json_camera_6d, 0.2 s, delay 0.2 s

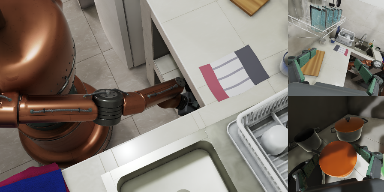R 315 83 1611, 86 30 42, -14 92 -36, 131. L 139 -587 1154, 57 81 15, -78 59 -23, 138. Camera 2113, -5 -37 -93
{"right": {"position": [0.315, 0.083, 1.611], "rotation": [0.498, -0.252, -0.830, -0.142, 0.920, -0.364], "gripper": 0.131}, "left": {"position": [0.139, -0.587, 1.154], "rotation": [0.274, -0.010, -0.962, -0.776, 0.588, -0.227], "gripper": 0.138}}

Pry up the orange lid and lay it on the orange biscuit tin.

{"right": {"position": [0.319, 0.090, 1.625], "rotation": [0.496, -0.253, -0.831, -0.139, 0.921, -0.363], "gripper": 0.116}, "left": {"position": [0.139, -0.588, 1.154], "rotation": [0.273, -0.010, -0.962, -0.776, 0.588, -0.227], "gripper": 0.138}}
